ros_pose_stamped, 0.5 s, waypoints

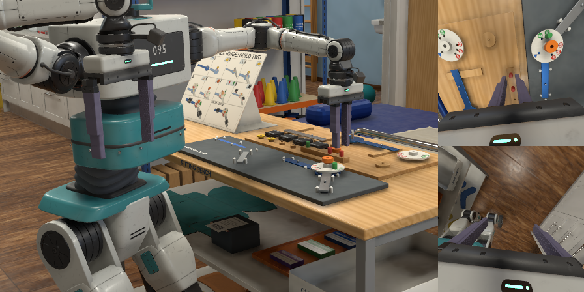R 303 -319 239, 0 0 -100, 0 -100 0, 128. L 394 482 67, 0 1 -100, -41 -91 0, 24. Base. Camera 1107 -1222 522, -53 81 -24, 84 54 -4
right_pose: {position: {x: 0.3031, y: -0.3191, z: 0.2392}, orientation: {x: -1.000, y: 0.001, z: 0.000, w: 0.000}}
right_gripper: {position: 0.1280}
left_pose: {position: {x: 0.3938, y: 0.4817, z: 0.0670}, orientation: {x: -0.978, y: 0.209, z: 0.002, w: 0.003}}
left_gripper: {position: 0.0243}
base: {forward: 0.0000, left: 0.0000, turn_left: 0.000}

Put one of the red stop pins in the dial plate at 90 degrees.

right_pose: {position: {x: 0.3032, y: -0.3190, z: 0.2393}, orientation: {x: -1.000, y: 0.001, z: 0.000, w: 0.000}}
left_pose: {position: {x: 0.3943, y: 0.4818, z: 0.0431}, orientation: {x: -0.979, y: 0.206, z: 0.001, w: -0.001}}
